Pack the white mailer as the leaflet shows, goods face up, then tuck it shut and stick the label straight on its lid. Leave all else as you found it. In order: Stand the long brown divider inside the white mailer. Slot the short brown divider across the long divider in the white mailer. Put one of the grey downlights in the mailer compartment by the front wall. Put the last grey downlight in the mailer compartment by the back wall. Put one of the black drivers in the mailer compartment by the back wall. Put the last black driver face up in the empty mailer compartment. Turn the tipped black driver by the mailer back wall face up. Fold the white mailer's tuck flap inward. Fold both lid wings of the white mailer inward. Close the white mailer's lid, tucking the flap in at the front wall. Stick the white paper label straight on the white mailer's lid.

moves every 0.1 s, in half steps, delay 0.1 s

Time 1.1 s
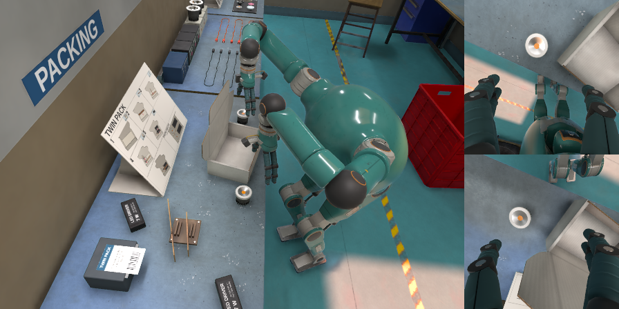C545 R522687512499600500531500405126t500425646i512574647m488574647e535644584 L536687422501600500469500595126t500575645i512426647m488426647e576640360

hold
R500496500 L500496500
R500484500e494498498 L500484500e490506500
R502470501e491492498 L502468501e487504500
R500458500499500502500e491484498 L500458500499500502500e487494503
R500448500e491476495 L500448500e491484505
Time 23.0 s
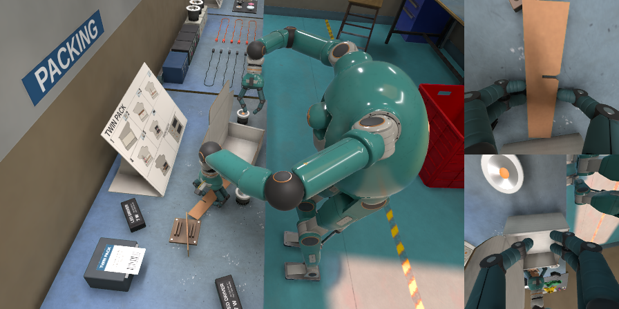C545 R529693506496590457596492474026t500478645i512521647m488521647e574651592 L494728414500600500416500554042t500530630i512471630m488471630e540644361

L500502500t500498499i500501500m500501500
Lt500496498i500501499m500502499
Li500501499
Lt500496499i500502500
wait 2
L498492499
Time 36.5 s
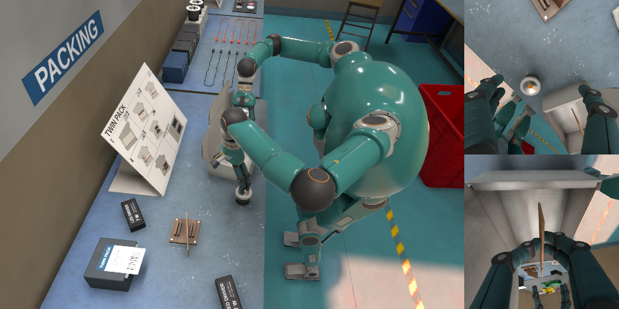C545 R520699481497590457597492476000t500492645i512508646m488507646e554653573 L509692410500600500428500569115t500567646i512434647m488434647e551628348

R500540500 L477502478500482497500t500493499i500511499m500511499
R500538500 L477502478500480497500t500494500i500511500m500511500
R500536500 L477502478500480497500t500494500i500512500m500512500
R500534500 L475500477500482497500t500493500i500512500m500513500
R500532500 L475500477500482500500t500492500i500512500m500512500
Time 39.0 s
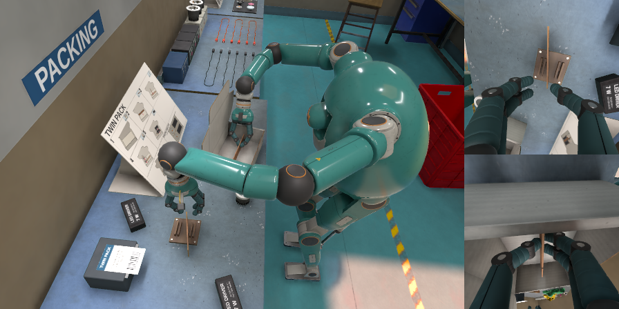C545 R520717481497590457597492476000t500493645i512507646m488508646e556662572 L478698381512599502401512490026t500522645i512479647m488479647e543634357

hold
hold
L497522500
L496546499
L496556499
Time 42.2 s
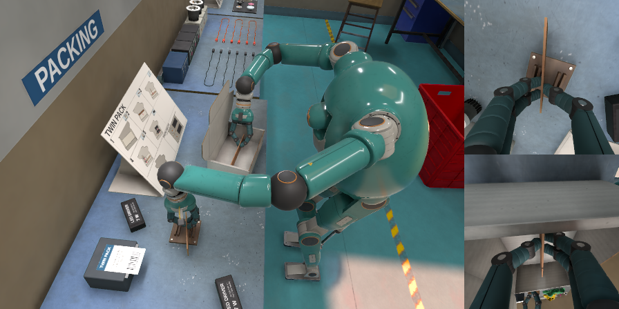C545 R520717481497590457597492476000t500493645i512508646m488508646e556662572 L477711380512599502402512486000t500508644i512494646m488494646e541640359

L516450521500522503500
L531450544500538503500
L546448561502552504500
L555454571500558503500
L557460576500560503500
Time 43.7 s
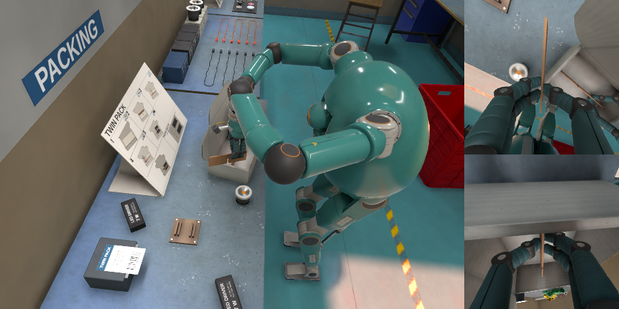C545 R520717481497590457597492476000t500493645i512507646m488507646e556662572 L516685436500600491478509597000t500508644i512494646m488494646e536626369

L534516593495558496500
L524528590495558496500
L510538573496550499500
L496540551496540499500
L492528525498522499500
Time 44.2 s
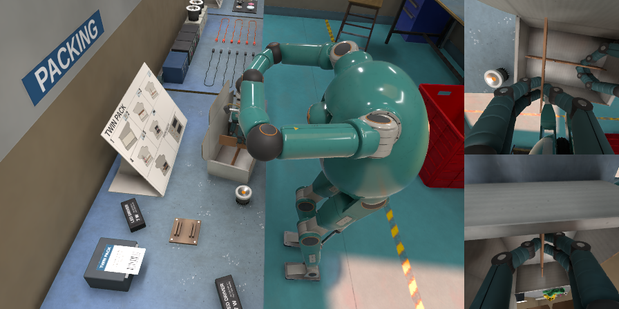C545 R520717481497590457597492476000t500493645i512507646m488507646e556662572 L522693457496599487526513596000t500508644i512494646m488494646e528631390

L496510507
hold
hold
L497516500504500498500
L497534500507500495500
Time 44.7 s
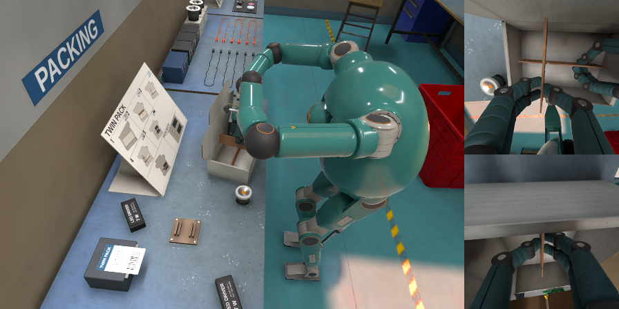C545 R520717481497590457597492476000t500493645i512507646m488507646e556662572 L521695458496599488529512595000t500508644i512494646m488494646e528633390

L497544500507498495500
L497542500e500518497
L499526502
L500508500
hold
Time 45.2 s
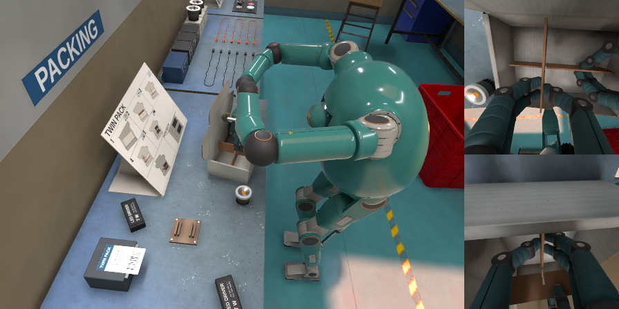C545 R520717481497590457597492476000t500493645i512507646m488507646e556662572 L521703458499600491529509595000t500508644i512494646m488494646e528637389

hold
L500504500
L502508501500502500500
L502510501
L502510501
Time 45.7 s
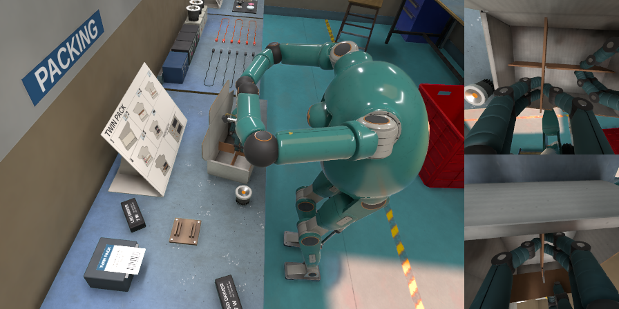C545 R520717481497590457597492476000t500493645i512507646m488507646e556662572 L521704458499600491529509595000t500508644i512494646m488494646e528638389

L500512500
L500512500
L498512499
L500510500
L500510500
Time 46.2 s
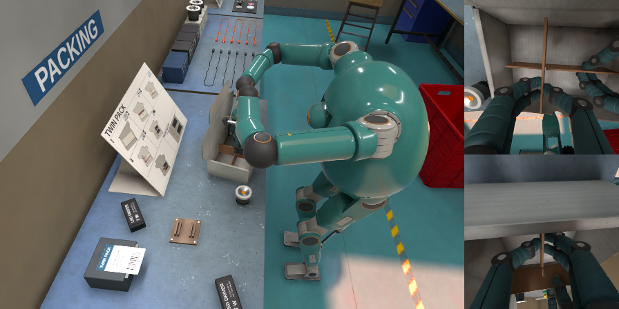C545 R520717481497590457597492476000t500492645i512507646m488507646e556662572 L521707458498600491529509595000t500508644i512494646m488494646e528640389

L500512500
L498514499
L498512499
L499512502
R502506501 L499514502
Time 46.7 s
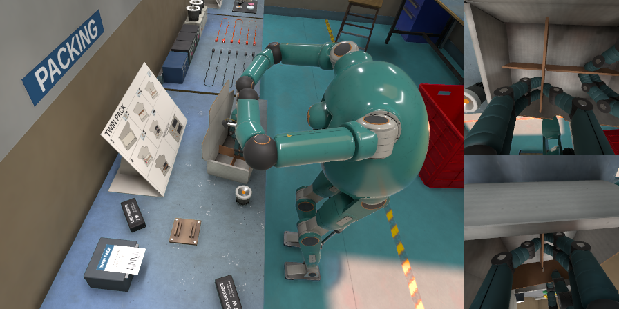C545 R520717481497590457597492476000t500492645i512507646m488507646e556662572 L521710458498600491529509595000t500508644i512494645m488494646e528641389

L498514499
L498514499
L498514499
L500514500
L500514500
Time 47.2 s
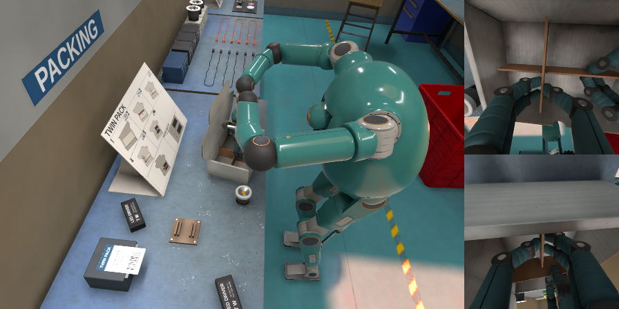C545 R520717481497590457597492476000t500492645i512507646m488507646e556662572 L521713458498600492529509595000t500508644i512495645m488494646e528642389

L498516499
L497516500t500478488m500519490
L497514500
L498514499
L498514499
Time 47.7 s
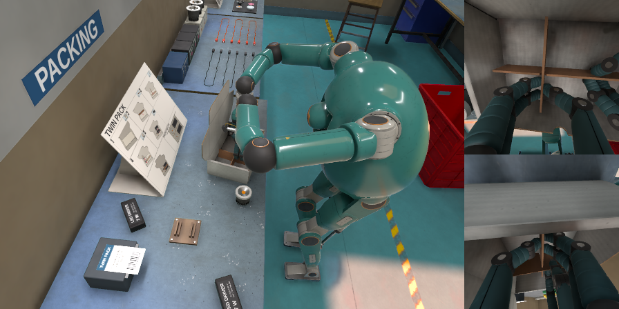C545 R520717481497590457597492476000t500492645i512507646m488507646e556662572 L521716458498600491530509595000t500508644i512495645m488494646e528644390

L497514500
L498516499
L500516497
R500500500500500500500 L500500500
hold
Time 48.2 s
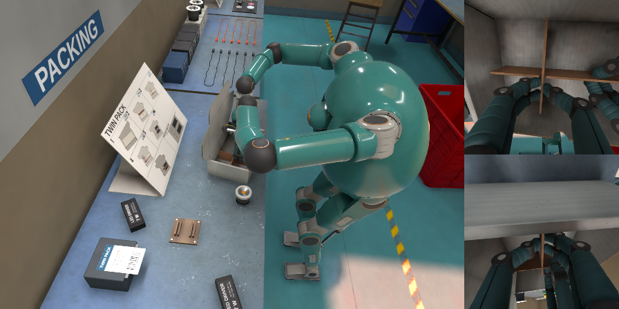C545 R520717481497590457597492476000t500492645i512507646m488507646e556662572 L521716458498600491530509595000t500508644i512494645m488494646e528645390

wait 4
Rt500508497i500494498m500493497 L498502499t500484492i500513494m500514493
Rt500502499i500498499m500498499 Lt500495498i500504498m500504498
Rt500499500i500501500m500501500 Lt500501500i500499500m500499500
Rt500498500i500502500m500502500 Lt500502500i500498500m500498500
Rt500497500i500503500m500503500 Lt500503500i500497500m500497500
Rt500496500i500504500m500505500 Lt500504500i500495500m500495500
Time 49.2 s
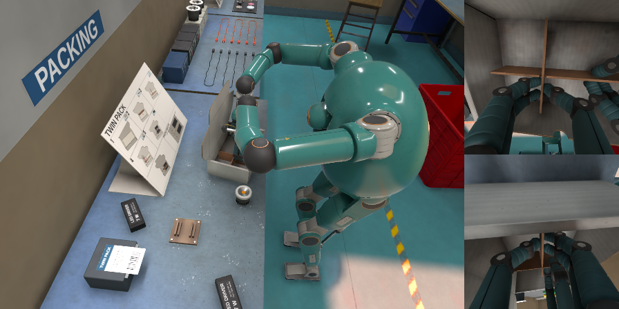C545 R520717481497590457597492476002t500490645i512509646m488509646e556662572 L521717458499600491530509595001t500511645i512492646m488492646e528645390

Rt500491500i500509500m500509500 Lt500510500i500490500m500490500
Rt500492500 Lt500507500
Li500494501
Li500497501m500497501
Rt500499500 Lt500501501
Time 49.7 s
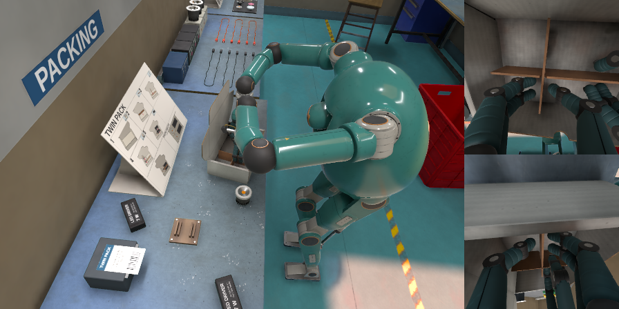C545 R520717481497590457597492476021t500481645i512518646m488518646e556662572 L521717458498600491529509595020t500519645i512482647m488482646e528645390

Li500499500
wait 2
R500480510 L502476501
R501456521 L503450503t500504500i500496500m500496500
R503442528 L502436504500498500500t500512500i500488500m500488500
R508440528501502498500t500495500i500505500m500505500 L504434498500494500500t500520500i500480500m500480500
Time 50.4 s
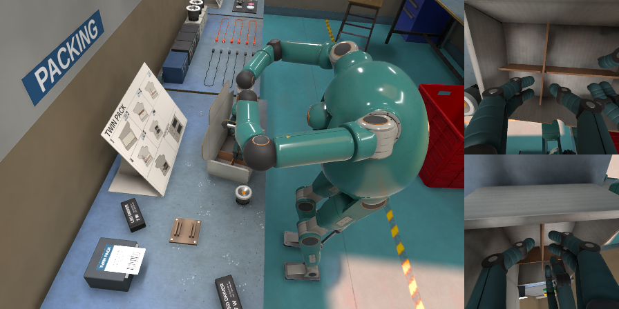C545 R520709485496590457597492476022t500480645i512519646m488519646e558658576 L521708459498600491529509595030t500525646i512477647m488477647e528640390

R521436525508510494500t500487500i500513500m500513500 L502424476502474501500t500522500i500477500m500477500
R536432522513520490500t500480500i500520500m500520500 L502418450503452503500
R548434527519530487500t500478500i500522500m500523500 L505422429505440504500
R553440536520534485500i500516500m500516500 L505430419505438504500
R545448550521536487500 L503440412506438502500
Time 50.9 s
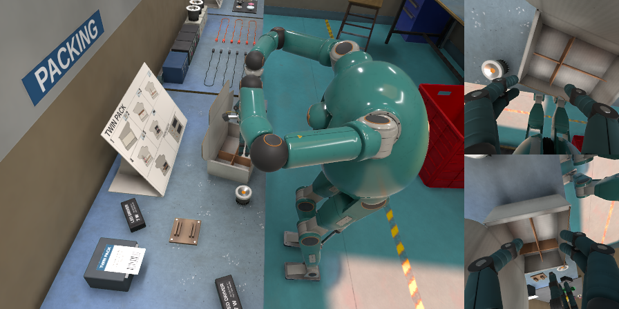C545 R528693492497594467590489458065t500458646i512540647m488540647e559648579 L522689447498600494493506600074t500546646i512455647m488455647e531631379

R530458564521536487500 L502452406504438501500
R512472577523536488500 L503476402504438501500e563474412
R495484581522536489500 L503500402504438501500e569482414
R476496579522538492500e522472518 L502534413504438501500
R462508575521538494500 L501566433503440500500
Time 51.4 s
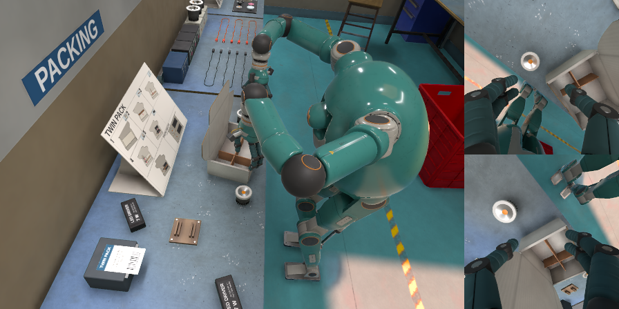C545 R533685511498599486569491428075t500453645i512546647m488545647e565636586 L522682422499600498439501579075t500546646i512454647m488454647e546624355

R453512560519532495500 L499572457503448500500
R456516544515526497500 L499564476503460500500
R471508523510516500500 L498536490503478500500
L500512497
hold
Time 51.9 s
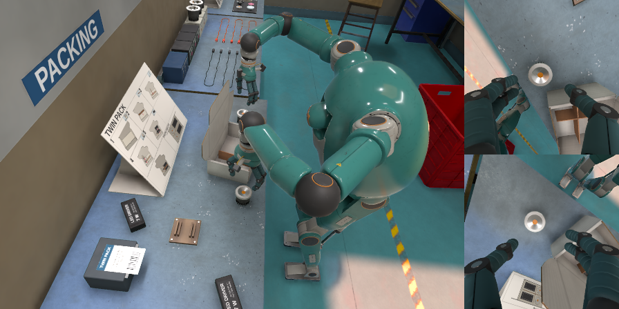C545 R523687523500600500550500413075t500453645i512546647m488545647e565634586 L522697414500600500415500553075t500546646i512454647m488454647e554628346

hold
L501524498
L501548498
L503554500
L501548498
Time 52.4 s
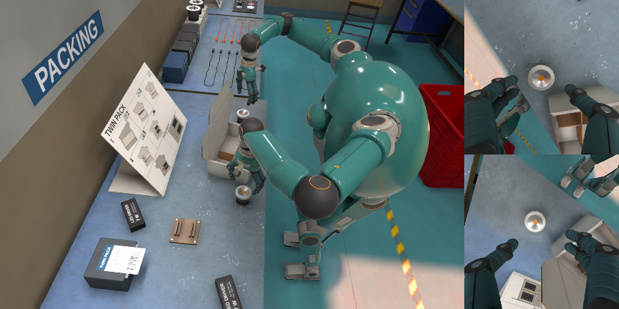C545 R523687523499600500550500413075t500453645i512546647m488545647e565634586 L523705413500600500415500553075t500546646i512454647m488454647e553632346

L500544500
L500540500
L500524500
L500508500499500502500
L500500500
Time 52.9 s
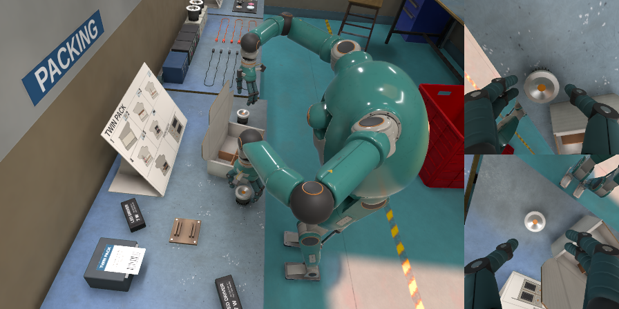C545 R523687523499600500550500414075t500453645i512546647m488545647e565634586 L523712413500600500415500553075t500546646i512454647m488454647e552636347

Lt500497500i500504500m500503500
Lt500489500i500512500m500511500
Lt500489500i500512500m500511500
Lt500489500i500511500m500512500
Lt500497499i500502499m500503499
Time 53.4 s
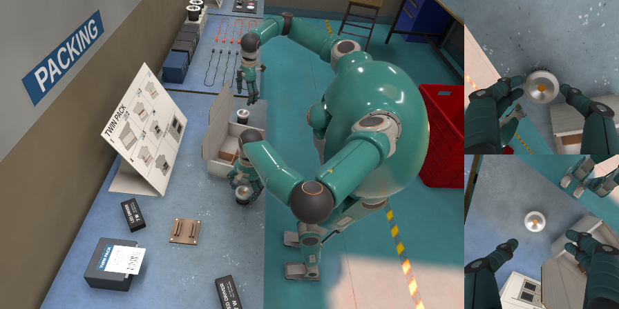C545 R523687523499600500550500414075t500453645i512546647m488545647e565634586 L523712413500600500415500553053t500536646i512466647m488465647e552636347

Lt500493498i500505499m500505499
Lt500488497i500508498m500509498
Lt500487497i500510498m500511498
Lt500487498i500510499m500512498
Li500510499
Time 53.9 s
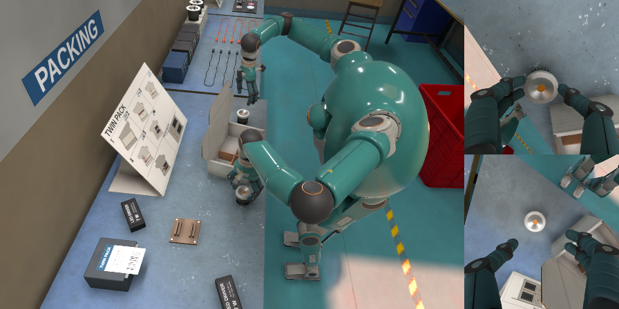C545 R523687523499600500550500414075t500453645i512546647m488545647e565634586 L523712413500600500415500553050t500534645i512468646m488466646e552636347

hold
hold
L502476501500496500500
L500450503500488500500
L498432509501468498500
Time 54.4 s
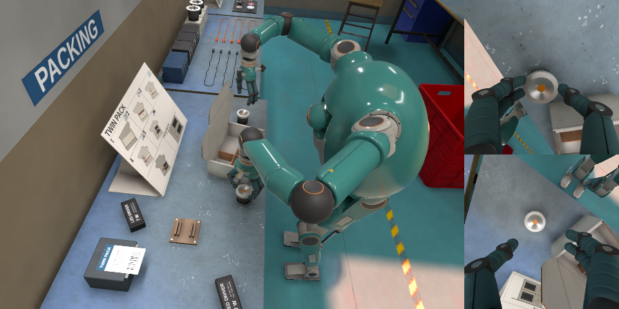C545 R523687523499600500550500414075t500453645i512546647m488545647e565634586 L523707414499600500413500550050t500534645i512468646m488466647e553634346

L500426513501448498500e498464506
L499422523501436498500e490464515
L499424536501430498500e482470522
L498434550501430498500e470476533
L497450563501430498500e462482543
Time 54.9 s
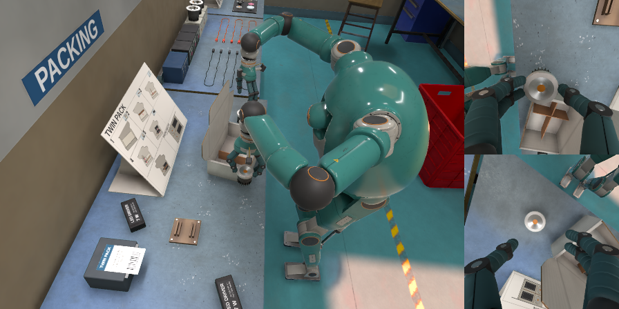C545 R524687523499600500550500414075t500453645i512546647m488545647e565634586 L523688421501600501400501495050t500534645i512468646m488466647e549626351

L496470574503430497500
L495486579503430497500
L496510580500430497500
L495522579501430498500
L496530564501440498500
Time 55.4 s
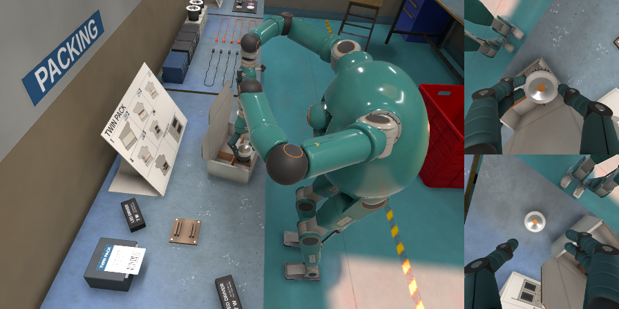C545 R523687523499600500550500414075t500453645i512546647m488545647e565634586 L522685440502600501419502441050t500534645i512468646m488466647e539625364

L499530548501452498500
L500518526501472498500
hold
L500500500
hold
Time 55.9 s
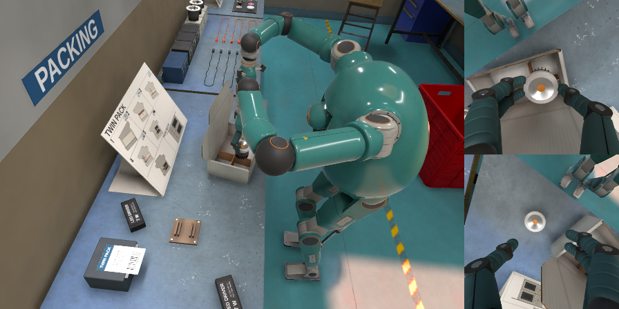C545 R523687523499600500550500414075t500453645i512546647m488545647e565634586 L522690449503600503440504420050t500534645i512468646m488466647e533628374

L498502499
L501514493500500503500
L503528490
L502538491
L500542497e498516499
L499542502e497516503
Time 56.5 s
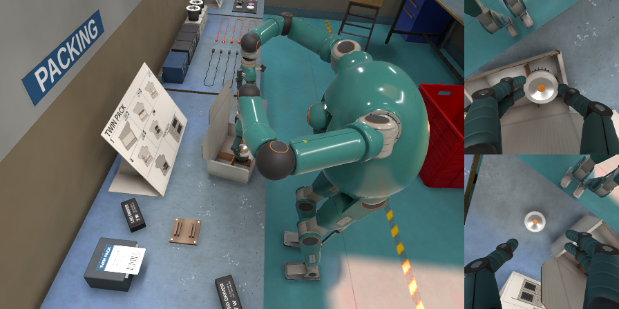C545 R524687523499600500550500414075t500453645i512546647m488545647e565634586 L522696447502600503440503420050t500534645i512468646m488466647e534631372

L500540503e496518505
L501536506
L502534507
L500524510
L501524508
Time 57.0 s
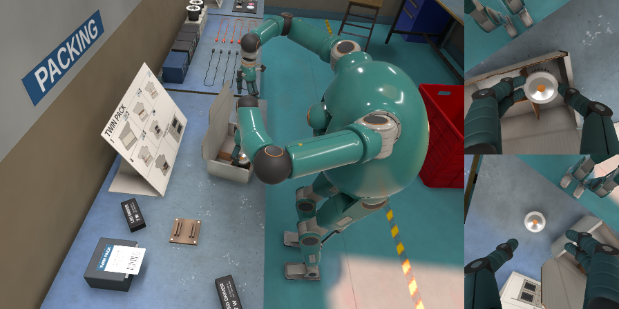C545 R523687523499600500550500414075t500453645i512546647m488545647e565634586 L522706448502600503440503420050t500534645i512468646m488466647e533636373

L501520506
L500516503
L500508503
Lt500490498i500507499m500508499
Lt500497500i500502500m500503500
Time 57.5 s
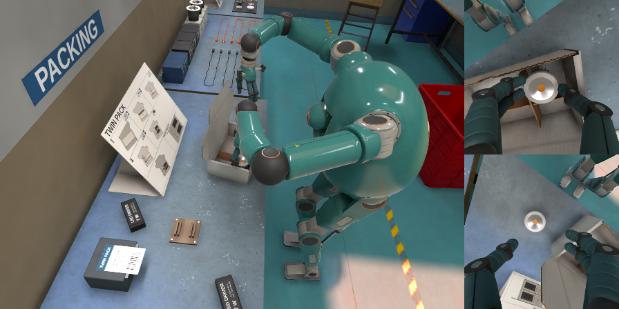C545 R523687523499600500550500414075t500453645i512546647m488545647e565634586 L522711449502600503440503420050t500534645i512468646m488466647e532639375

Lt500501500i500499500m500499500
Lt500502500i500498500m500498500
Lt500503500i500497500m500497500
Lt500503500i500497500m500497500
Li500497500m500498500
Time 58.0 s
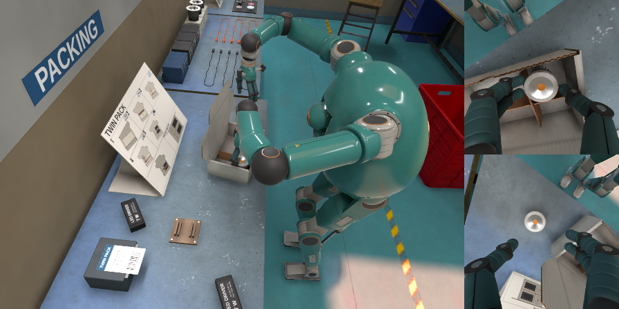C545 R523687523499600500550500414075t500453645i512546647m488545647e565634586 L522711450502600503440503420057t500538646i512465647m488463647e532639375

Li500497500
Li500498500
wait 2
R499518507 L498478499
R499536514 L499452494500502500500t500504500i500496500m500496500
R500544518 L501436483500512500500t500512500i500487500m500488500
R499540514 L504436464500526500500t500520500i500480500m500480500
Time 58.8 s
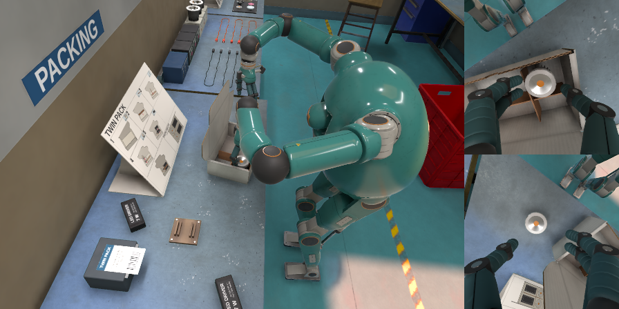C545 R523691525500600500550500414075t500453645i512546647m488545647e566636586 L522706449501600503439503421061t500540646i512461647m488461647e532636374

R499526507 L505444444499536502500t500525500i500475500m500475500
L506452430499540502500
L506460424499540502500t500510499m500490499
L505468421497542500500
L505474419497542500500e556474435
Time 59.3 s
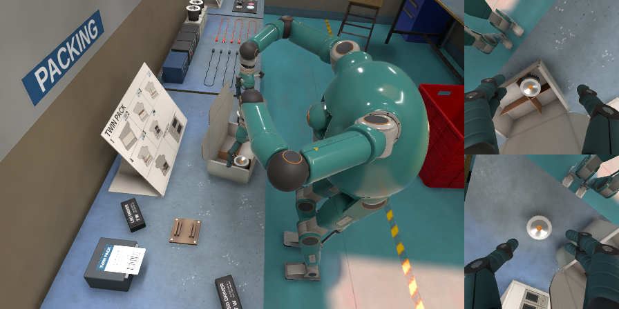C545 R523697527499600500550500414075t500453645i512546647m488545647e567638588 L523691432501600502416502446117t500568646i512433647m488433647e544627357

L506478417499542502500
L508480415499542502500
L508486415497542500500
L505492416497542500500
L506500417497542500500
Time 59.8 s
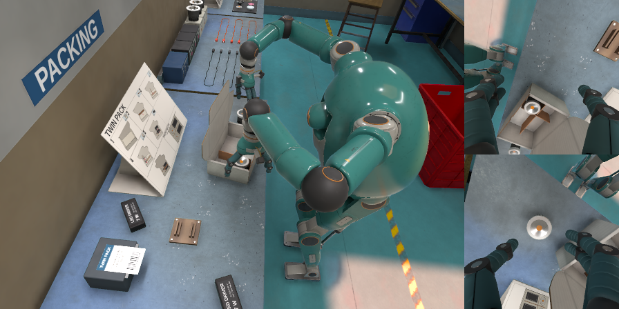C545 R523697527499600500550500414075t500453645i512546647m488545647e567638588 L524685409500600501402500482119t500569645i512433647m488433647e561622342

L506508427497538500500
L504516441500530500500
L502512466500518500500
hold
hold
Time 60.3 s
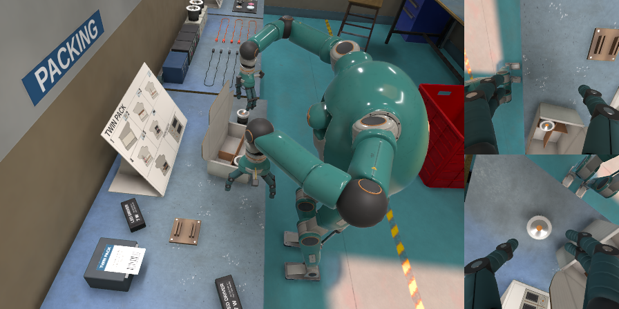C545 R523697527499600500550500414075t500453645i512546647m488545647e567638588 L526688394500600500400500509119t500569645i512433647m488433647e572621336

L499500502
R502504501
R500522503
R499544507500500497500
R499550507
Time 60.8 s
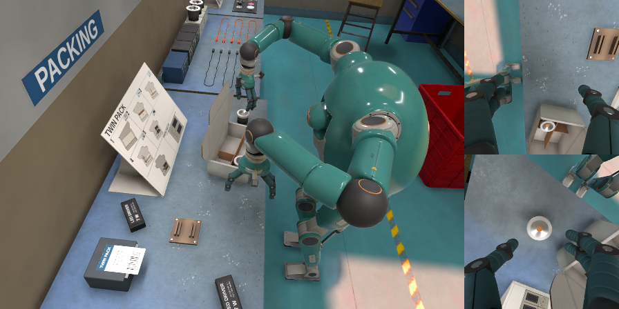C545 R523699527499600500550500414075t500453645i512546647m488545647e567639588 L526688395500600500400500509119t500569645i512433647m488433647e571621336

R500548503500500500500
R502544501
R500538500e502512501
R500522500e500504500
hold
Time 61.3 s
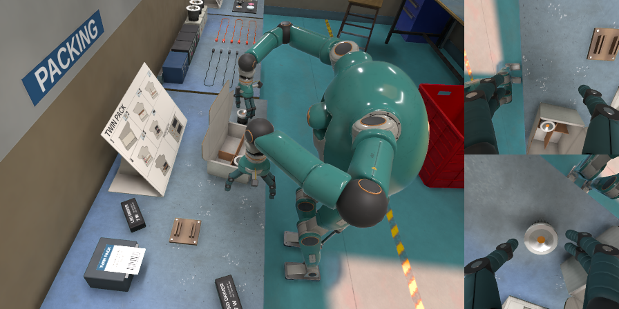C545 R524711528500600500551500414075t500453645i512546647m488545647e568645588 L526688395500600500400500509119t500569645i512433647m488433647e571621336

R500500500
Rt500504500i500496500m500496500
Rt500512500i500488500m500488500
Rt500512500i500488500m500488500
Rt500511500i500489500m500489500
Rt500503500i500497500m500497500
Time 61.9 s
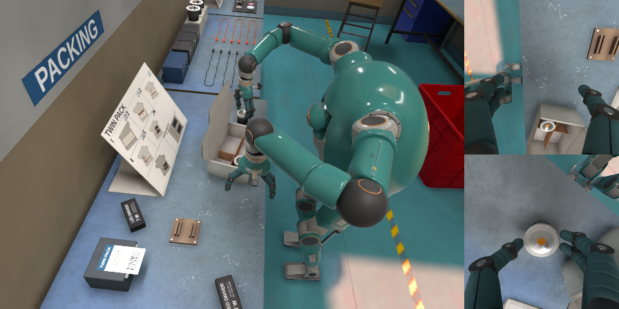C545 R523712528500600500551500414053t500465646i512534647m488534647e567645588 L525688395500600500400500509119t500569645i512433647m488433647e571621336

Rt500508498i500494499m500495499
Rt500513497i500491498m500491498
Ri500490498
R500500500t500514497i500488498m500489498
hold
Ri500489498
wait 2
R501478498
R508454494
R523434478499496502500
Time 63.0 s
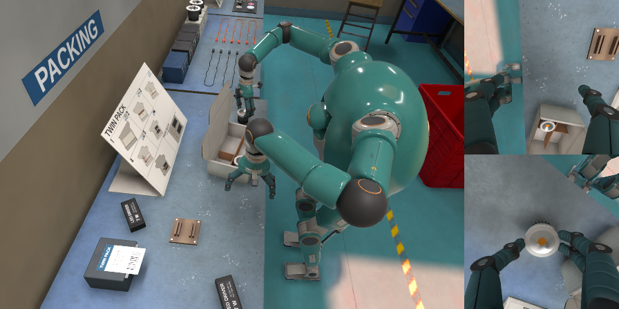C545 R524709528500600500551500414051t500466645i512533646m488533647e567644588 L525688395500600500400500509119t500569645i512433647m488433647e571621336

R540424461497492500500
R543418442497490500500
R538420425497490500500
R525428409497492500500
R515436401497492500500e435474431
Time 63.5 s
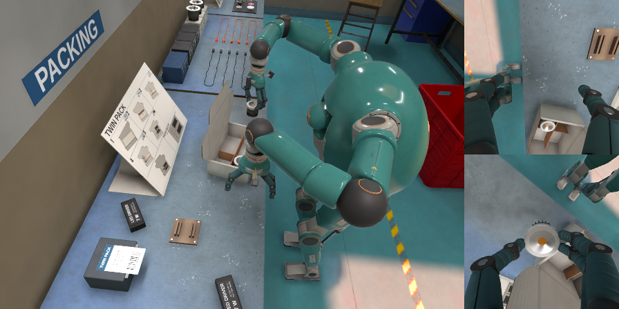C545 R533687510499600497557499418051t500466645i512533646m488533647e560635581 L526688395500600500400500509119t500569645i512433647m488433647e571621336

R503448393497490500500e433476418
R494458388497490500500e434482407
R488474386496490502500e441490399
R484488388496492502500e449496401
R485504405496492502500e464502415
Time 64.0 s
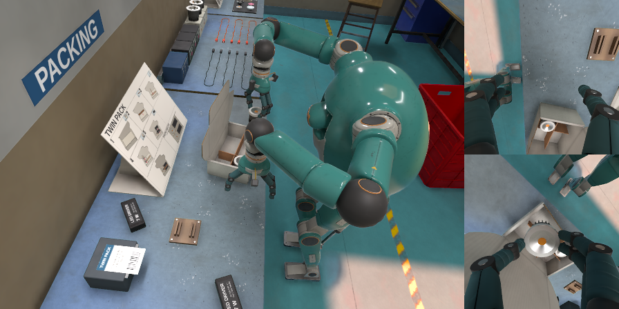C545 R531677480498600495564497423051t500466645i512533646m488533647e543631556 L525688395500600500400500508119t500569645i512433647m488433647e571621336

R489514429
R495510462
R499506489499498502500
hold
hold
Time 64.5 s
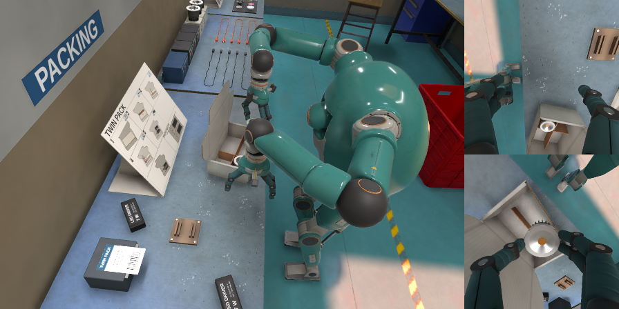C545 R530679470497600494566497425051t500466645i512533646m488533647e540632547 L525688395500600500400500509119t500569645i512433647m488433647e571620336

B500500499
B500504493
B500510481
B501517468
B501524456
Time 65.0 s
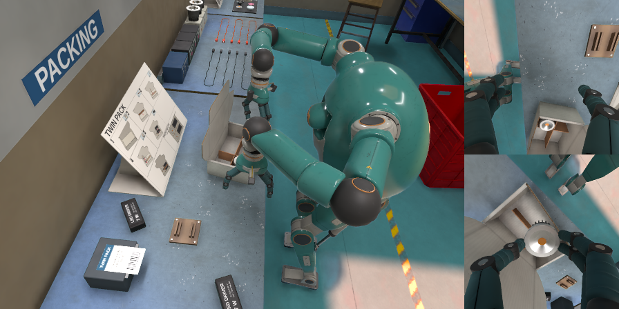C545 R530679472497600494562497422051t500466645i512533646m488533647e544632548 L522687397500600500401500514119t500569645i512433647m488433647e564620335

B501529447
B501532440
B502533437
B502533437
B502531441
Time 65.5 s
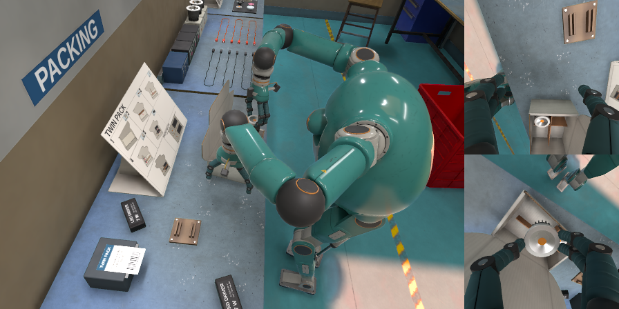C545 R530679476495600494546497411051t500466645i512533646m488533647e558632548 L508688403500600500406500533119t500569645i512433647m488433647e541620335

B502528446
B501523456
B501517467
B500511480
hold
